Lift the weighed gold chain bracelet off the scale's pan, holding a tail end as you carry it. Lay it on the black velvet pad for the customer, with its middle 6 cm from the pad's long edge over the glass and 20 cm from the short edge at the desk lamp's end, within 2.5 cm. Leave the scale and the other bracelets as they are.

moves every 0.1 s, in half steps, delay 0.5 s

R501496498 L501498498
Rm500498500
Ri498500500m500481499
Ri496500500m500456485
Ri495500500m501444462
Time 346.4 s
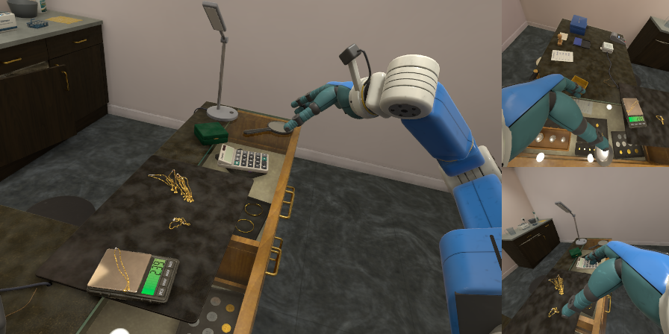C532 R530564402426566517525504597096t515488623i521606624m504606625e623579391 L464584286520564574590459512096t515512623i521394624m504394625e492588184

Ri496500500m502457456
Rm502480467
hold
Rm501498493
Rt500501501i500498501m500500495
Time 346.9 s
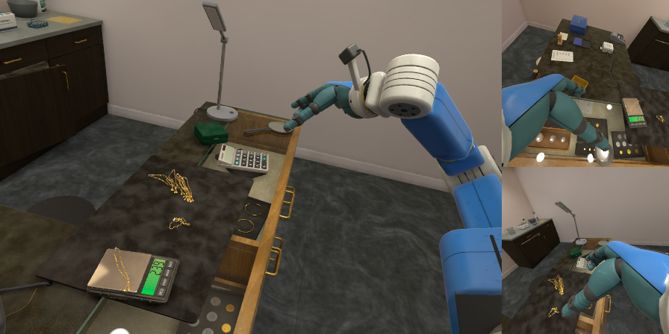C532 R530564402426566517525504597082t515488623i518606624m504563611e623579391 L464584286520564574590459512096t515512623i521394624m504394625e492588184

R501498496t500511502i500484500
R499502494t500512502
R499502494t500514501
Ri500489486
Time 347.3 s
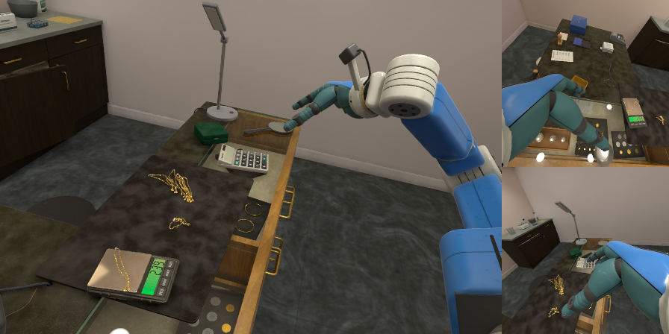C532 R530564402426566517525504597072t515488623i516605624m506543578e623579391 L464584286520564574590459512096t515512623i521394624m504394625e492588184

Ri500488483
Rt500501497i501490485
Rt500505493i501491494
Rt500510485i501490499
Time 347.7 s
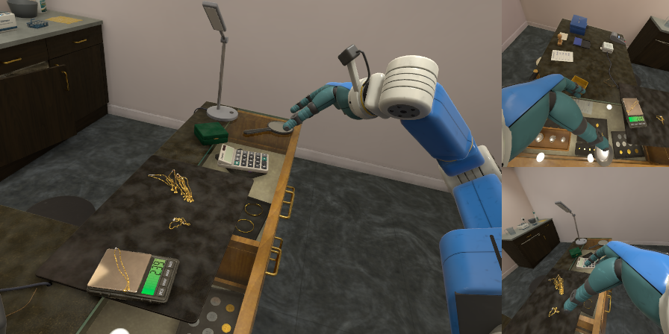C532 R529564402426566517525504597053t515499626i516589624m506544574e623579391 L464584286520564574590459512096t515512623i521394624m504394625e492588184

Rt500511484i501488500
R503494495t500510488i501489500
Rt501509494i501495500
R502494493t502510498i501496500
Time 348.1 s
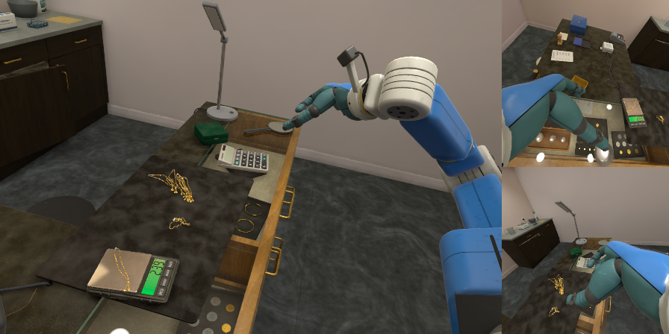C532 R529564402426566517525504597039t516505623i516576608m506544574e623579391 L464584286520564574590459512096t515512623i521394624m504394625e492588184

R503496495t501511499i500498500
Rt501509500
Rt500501499i500497498
Rt500499500i500499500
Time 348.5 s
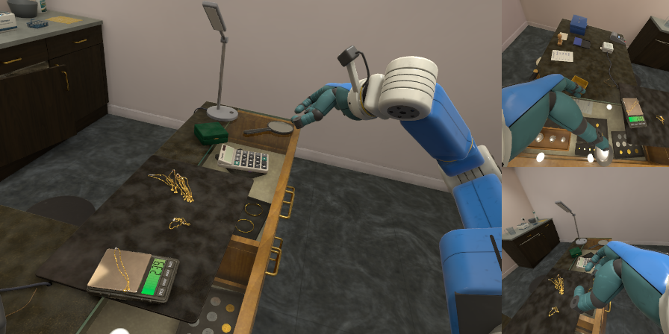C532 R529564402426566517525504597020t516519607i518563608m506544574e623579391 L464584286520564574590459512096t515512623i521394624m504394625e492588184

R501498498t500502500
R498502499500498498500
R492510502501494494500t501505500e497508503
R484520504500488492500t501504498i501496498m500500499e490512502
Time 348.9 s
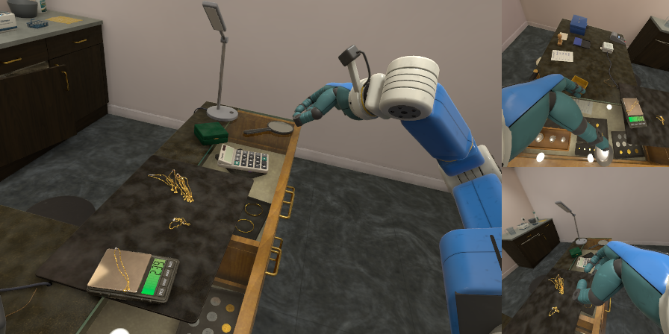C532 R530564401426566517525504597008t517529607i518561608m506544574e623579391 L464584286520564574590459512096t515512623i521394624m504394625e492588184

R479528505500484490500t500502500i500500499m500500501e489520505
R471538507499480486500i500501500m500500501e485524506 L501496498e499502504
R464548505498474482500m500500501e477528506
R457556502500470482500e477534506
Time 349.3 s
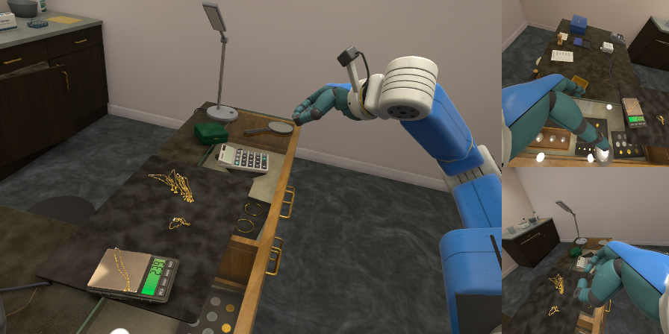C532 R529565402427566516524504597007t517531607i518561608m506544574e623579391 L464584286520564574590459512096t515512623i521394624m504394625e492588184

R450564498500466482500e470536505
R443572493501460479500e466542506
R435574487503456479500e458538506
R429582480505452478500e454542505
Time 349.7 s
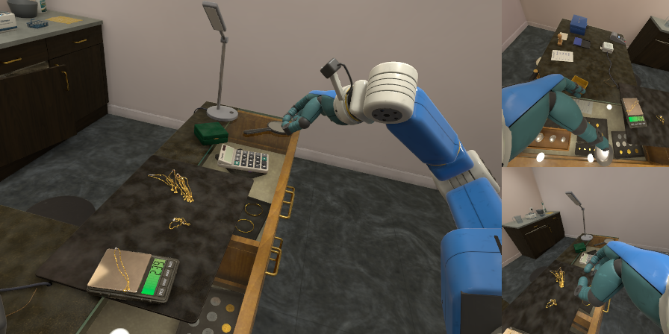C532 R523573403433574505510502599004t517533607i518561608m506544575e620584392 L464583286520564574590459512096t515512623i521394624m504394625e492589185

R425584471507448480500e445540503
R422586459510444481500e443540502
R418586450512442483500e438538501
R418582444515440484500e432532498
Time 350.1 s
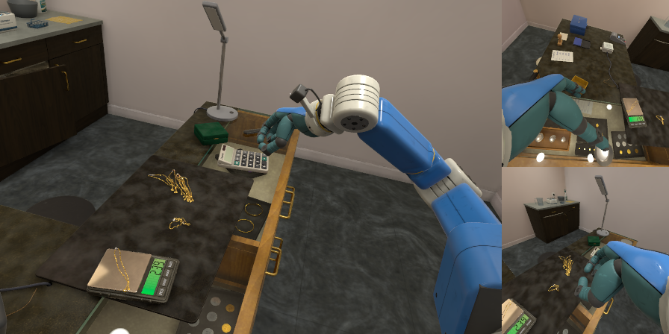C532 R514586402443582491488502599004t517533607i518561608m506544575e616590393 L465584286520564574590459512096t515512623i521394624m504394625e492589185

R418580435515440486500e431530496
R421576429518438488500
R427572427520440491500
R432566424521442493500e434516491
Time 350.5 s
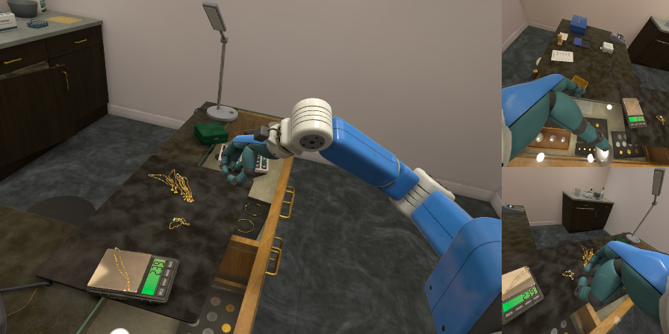C532 R499604396461590479454501589004t517533607i518561608m506544575e605598394 L464584286520564574590459512096t515512623i521394624m504394625e492589184

R439560426521446495500e436508491
R446552431521450495500e440504490
R455546435522452497500e444502489
R461540442520458497500e450500489
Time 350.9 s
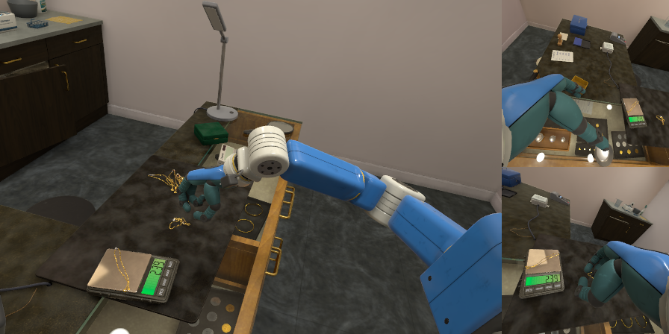C532 R484621383481595477422499562004t517533607i518561608m506544575e592603393 L464584286520564574590459512096t515512623i521394624m504394625e492589184

R470532452518464498500e456498490
R476524461514470499500e463498491
R482518467513476501500e473500492
R489510478509484502500e482500494
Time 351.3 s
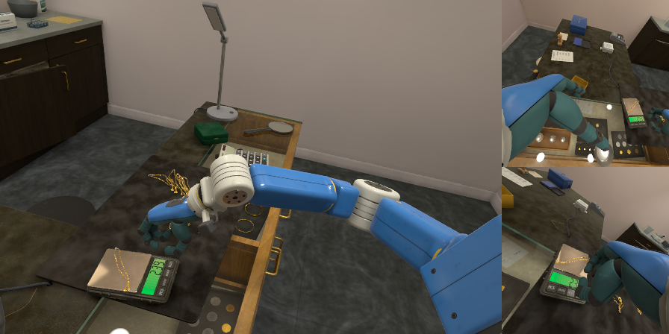C532 R471635368493599488403496526004t517533607i518561608m506544575e577605391 L464584286520564574590459512096t515512623i521394624m504394625e492588184

R495504487504492501500e489500497
hold
R501498498
R501498498500500500500
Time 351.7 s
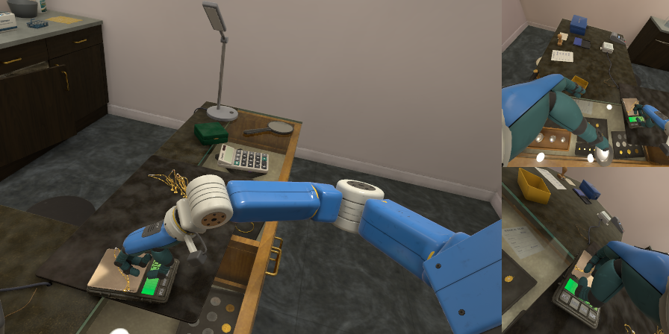C532 R465641360496600498400496504004t517533607i518561608m506544575e570605389 L464584286520564574590459512096t515512623i521394624m504394625e492589185

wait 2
R500498498
R498500499
R494502499
R491502498
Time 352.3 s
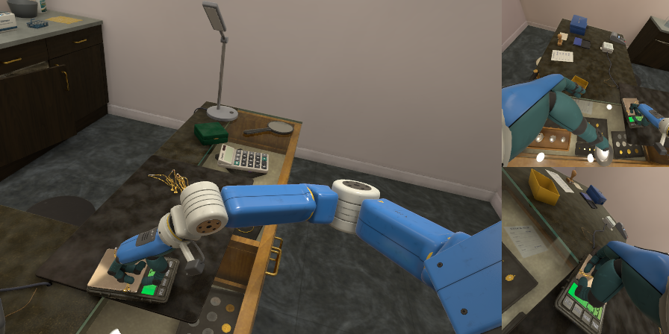C532 R464642359496600500400496500004t517533607i518561608m506544575e568604389 L464584286520564574590459512096t515512623i521394624m504394625e492589185

R491502498
R493502498
R493504498
R493504498
R493504498
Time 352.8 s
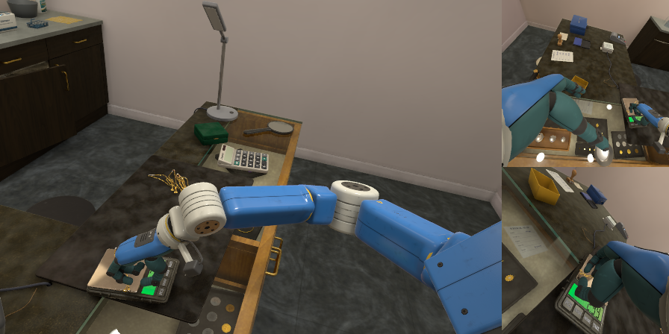C532 R463643359496600500400496500004t517533607i518561608m506544575e567605388 L464584286520564574590459512096t515512623i521394624m504394625e492589185

R494504499
R494504499
R494504501
R496504501
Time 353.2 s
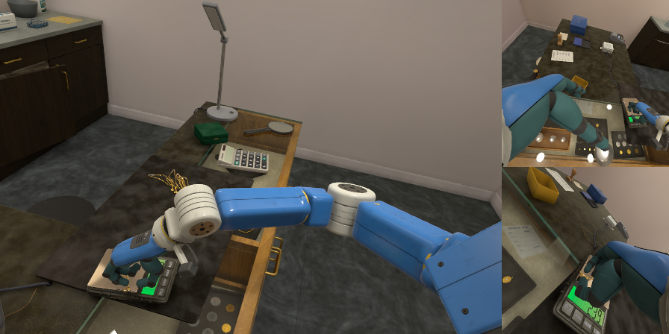C532 R462644359496600500400496500004t517533607i518561608m506544575e566606388 L464584286520564574590459512096t515512623i521394624m504394625e492589185

R498504500
R498502499
R500502498
R500502500
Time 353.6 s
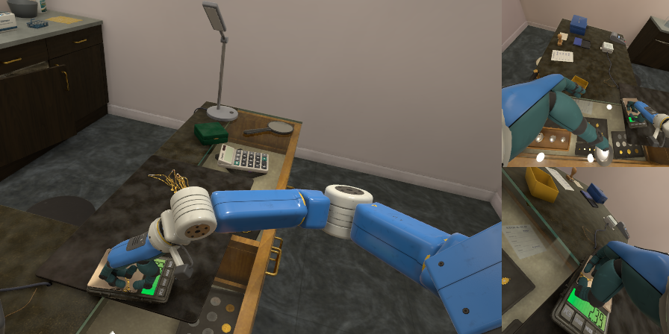C532 R460645359496600500400496500004t517533607i518561608m506544575e565607387 L464584286520564574590459512096t515512623i521394624m504394625e492589185

R500502500
R498500500
R501496498
hold
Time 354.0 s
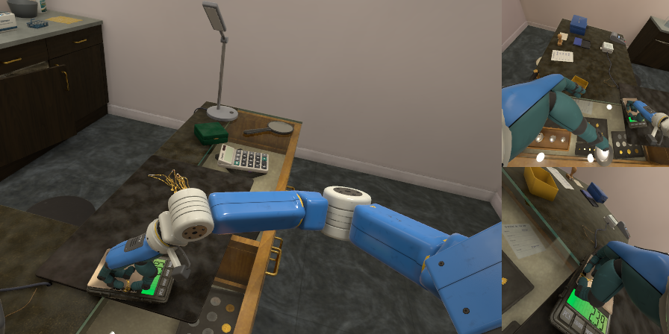C532 R459647359496600500400496500004t517533607i518561608m506544575e564607386 L464584286520564574590459512096t515512623i521394624m504394625e492589185

hold
hold
hold
hold
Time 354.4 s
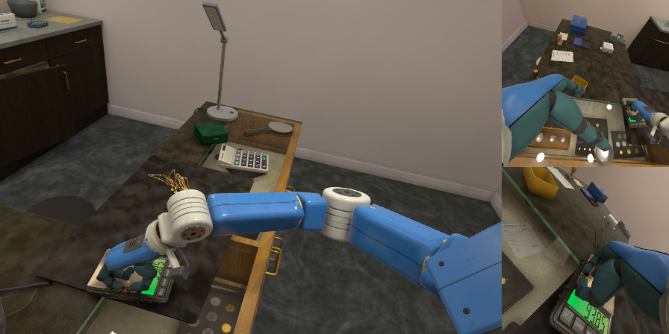C532 R458647360496600500400496500004t517533607i518561608m506544575e564608386 L465584286520564574590459512096t515512623i521394624m504394625e492589185

hold
R502498500
hold
hold
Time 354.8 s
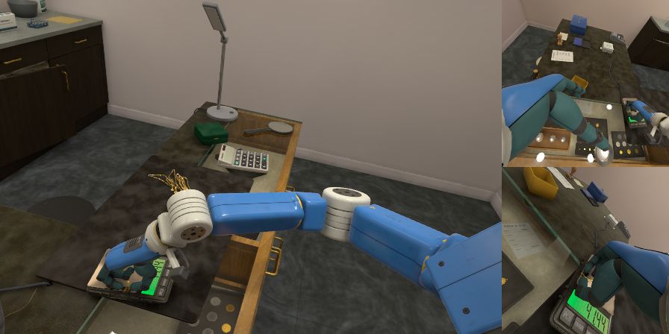C532 R459647360496600500400496500004t517533607i518561608m506544575e564608386 L464584286520564574590459512096t515512623i521394624m504394625e492589185

R501498498
hold
hold
Rt501499500
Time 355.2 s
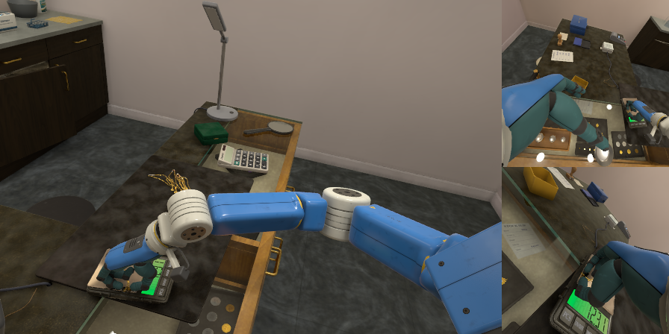C532 R459647360496600500400496500004t517533607i518561608m506544575e564608386 L464584286520564574590459512096t515512623i521394624m504394625e492589185

hold
hold
R502498500
hold
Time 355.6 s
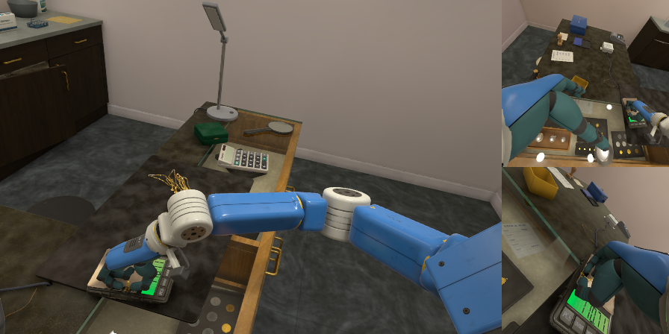C532 R459647360496600500400496500004t517533607i518561608m506544575e564608386 L464584286520564574590459512096t515512623i521394624m504394625e492589185

hold
R501498498t499505500i500495500
hold
hold
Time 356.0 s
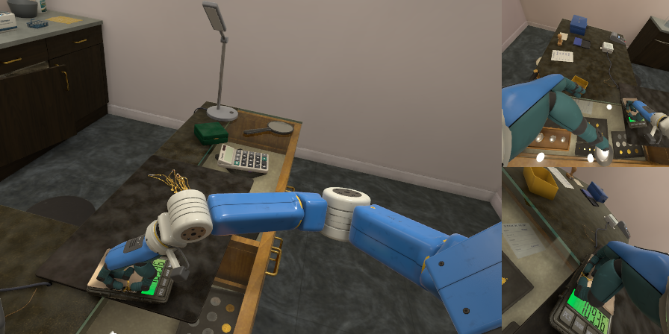C532 R459648360496600500400496500005t518533606i518561608m506544575e564608386 L464584286520564574590459512096t515512623i521394624m504394625e492589185

Ri500495500
Ri500495500
Rt500496500
Rt500498500i500499500
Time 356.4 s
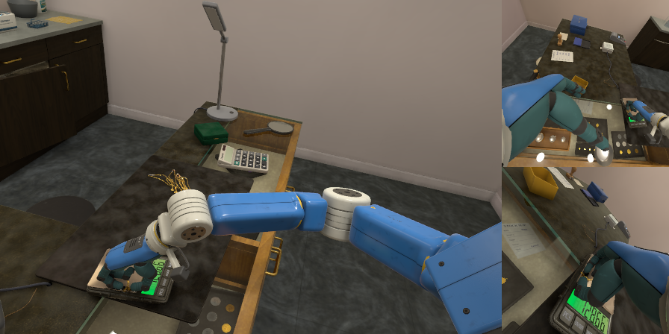C532 R459648360496600500400496500002t518535606i518559608m506543575e564608386 L464584286520564574590459512096t515512623i521394624m504394625e492589185

Rt501502499i501497499m500500497
Ri501497498
Rt501504499m500500497
R502494500t500503499i500498499m500500497
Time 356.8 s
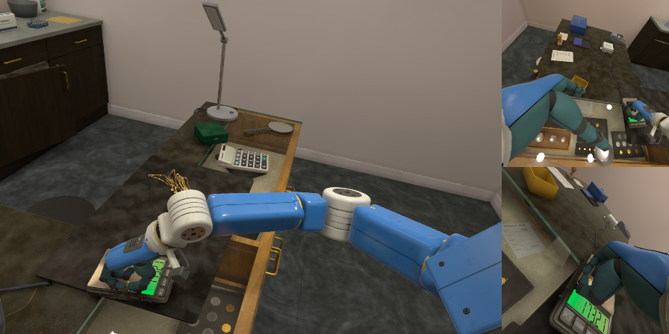C532 R459648360496600500400496500000t517538606i519554608m506543575e564608386 L464584286520564574590459512096t515512623i521394624m504394625e492589185

R502486500m500500497
R500472500500502500500m500500497
R499456504500506502500i500498499m500500497
R495442514499514504500t500503499m500500497
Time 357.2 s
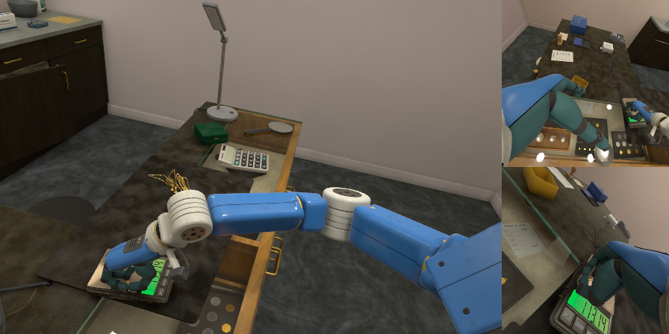C532 R459648360496600500400496500000t518538605i520551607m506543572e564608386 L464584286520564574590459512096t515512623i521394624m504394625e492589185

R490430527496522507500m500500497
R485424539494530508500
R483426547494536508500i501497499m500501498
R481428550494538510500
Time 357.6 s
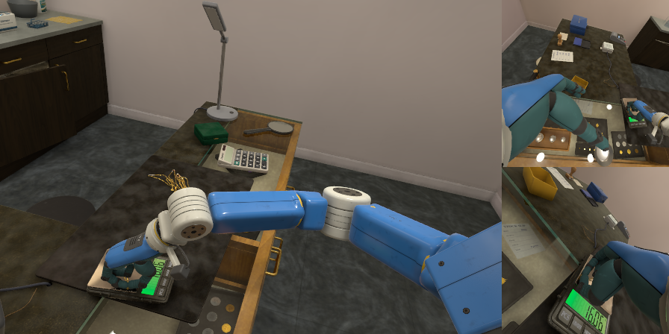C532 R458645360496600500400496501000t518539606i519551607m506544569e564606387 L464584286520564574590459512096t515512623i521394624m504394625e492589185

R483430547494536510500
R484432545494532510500t501503499
R485440541496528507500i500497498
R489452531497520505500
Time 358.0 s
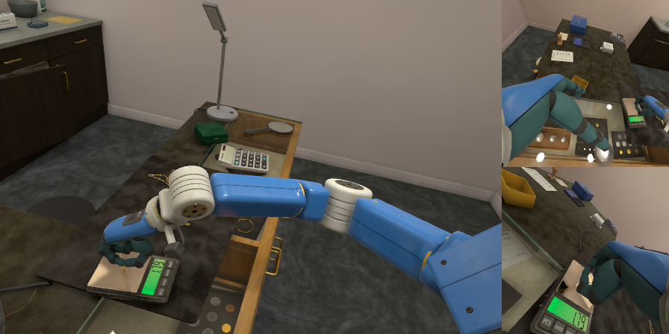C532 R456634365492600498401492514000t517539606i519551607m506544566e563603387 L464584286520564574590459512096t515512623i521394624m504394625e492589185

R491464521499512504500
R497478511500506502500
hold
R502494500
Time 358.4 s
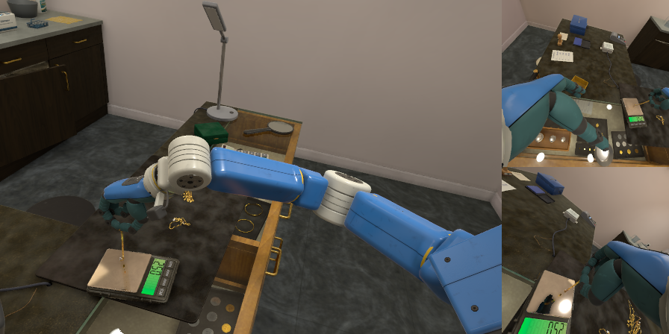C532 R452620375485599496408488538000t518539606i520551608m506545564e560599388 L464584286520564574590459512096t515512623i521394624m504394625e492589185

hold
Rt501504498
R503498497500502502500
R511498503500504502500
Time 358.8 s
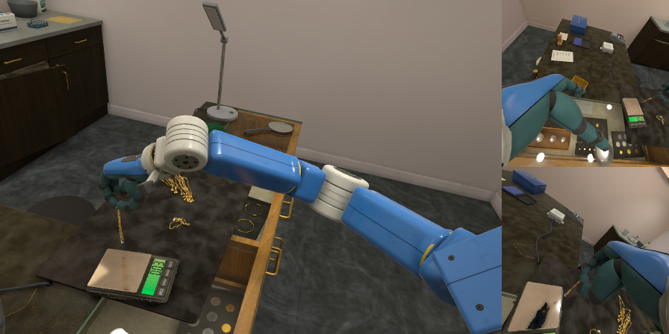C532 R450613380482598496413486547000t517539606i519551608m506545564e558596387 L464584286520564574590459512096t515512623i521394624m504394625e492589184

R523500509499506502500
R538500520497512503500
R552504527497518505500
R564506534496524507500
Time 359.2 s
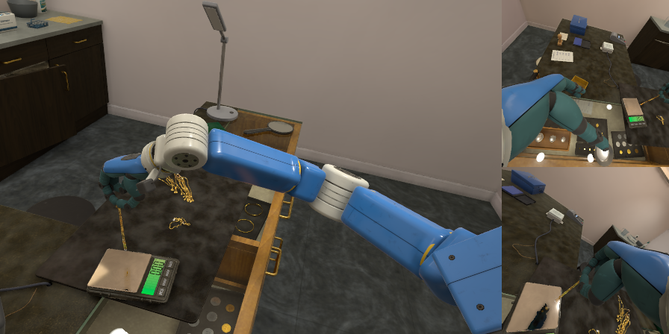C532 R450613380482598496413486548000t517539606i519551608m506545564e558596387 L464584286520564574590459512096t515512623i521394624m504394625e492589184

R573508540496530507500e569492522
R576508541494534508500
R573508540494536510500
R571508536494536510500
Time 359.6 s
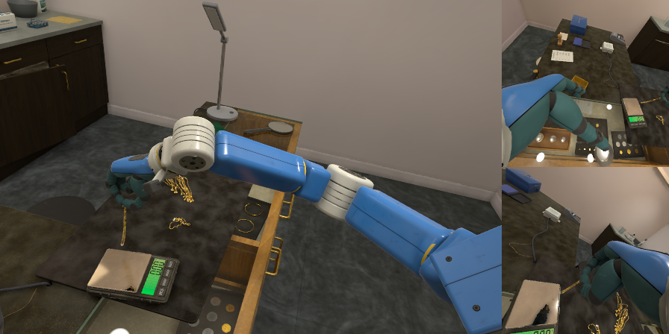C532 R455613383480598496417485553000t517539606i519551608m506545564e565596390 L464584286520564574590459512096t515512623i521394624m504394625e492589184

R568508535494536508500
R567510537494536508500
R563512538494536510500
R560518543494538510500
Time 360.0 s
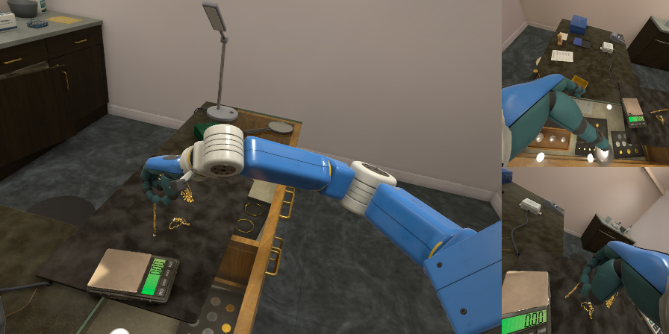C532 R468616391474596498431483570000t517539606i519551608m506545564e580595394 L464584286520564574590459512096t515512623i521394624m504394625e492589184

R554524545494536510500
R549534550494536508500
R541540550494534508500e526516496
R531546550496532507500e513522495
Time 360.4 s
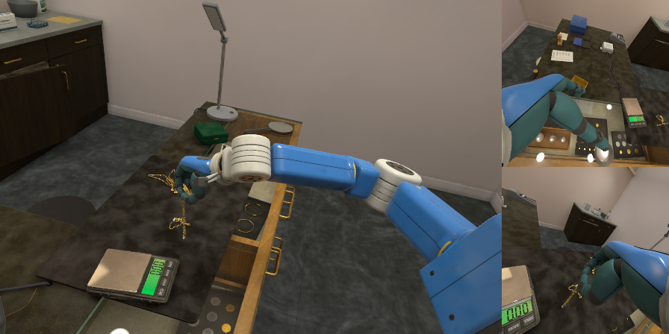C532 R480618398468595500448482584000t517539606i519551608m506545564e589594395 L464584286520564574590459512096t515512623i521394624m504394625e492589184

R522548548496528507500e507528494
R516548548498524507500e502532493
R513546544497520505500e501528494
R512542542499512502500
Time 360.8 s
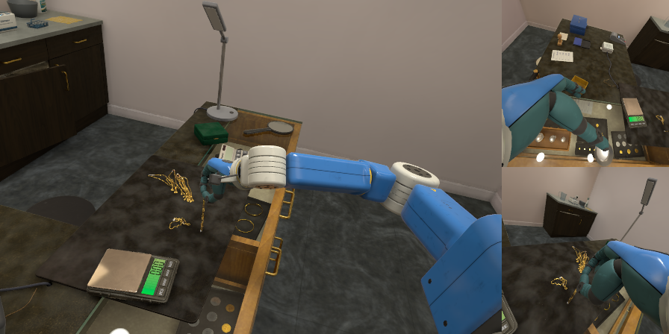C532 R490623408462592505472484595000t517539606i519551608m506545564e598595395 L465584286520564574590459512096t515512623i521394624m504394625e492589184

R514540540
R514540540
R513538538
R511534536
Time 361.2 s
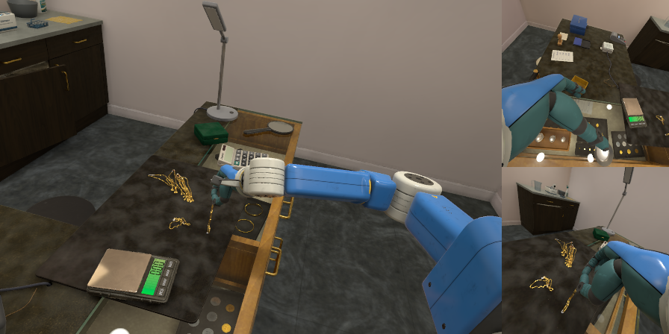C532 R495634420458590510494486599000t517539606i519551608m506545564e601601394 L464584286520564574590459512096t515512623i521394624m504394625e492589184

R510532535
R510526533
R509518531
R509510527
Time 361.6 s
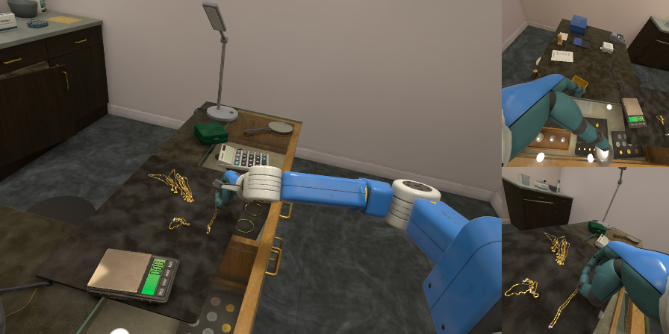C532 R497643428458590511497487599000t517539606i519551607m506545564e602604393 L464584286520564574590459512096t515512623i521394624m504394625e492589184

R507506521
R504500509
R502498501
hold
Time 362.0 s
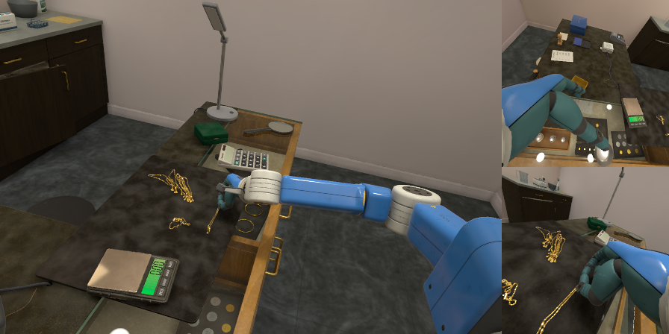C532 R499650436459590510497487599000t517539606i519551607m506545564e603606392 L464584286520564574590459512096t515512623i521394624m504394625e492589184

hold
hold
hold
R501494498
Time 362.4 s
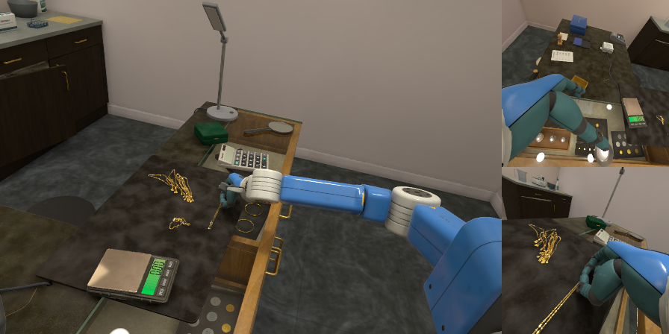C532 R500651440459590511497487599000t517539606i519551607m506545564e603607392 L464584286520564574590459512096t515512623i521394624m504394625e492589184

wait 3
R501494498
R503492497t500498500i499503500m500500502
R503484497t499488501i498515501m500501504e499486504
R503476497t499484500i497519500m500499505
R507458496t499484501i498516500
R514442490t500490501i499512500m500500505
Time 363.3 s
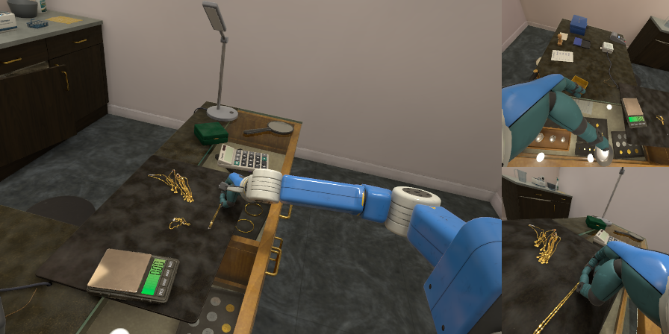C532 R500651440458590511497487599000t517539606i519551607m506545564e603607392 L464584286520564574590459512096t515512623i521394624m504394625e492589184

R530426480t500494500i499507500m500500505
R546418468
R557422462
R558432459
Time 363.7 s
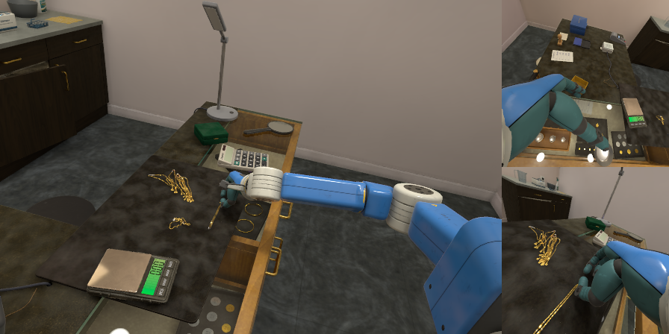C532 R500648439458590511497487599012t517528606i517566608m506544569e604603393 L464584286520564574590459512096t515512623i521394624m504394625e492589184

R549450465
R537464475e533488492
R521480487e517492496
R509490494
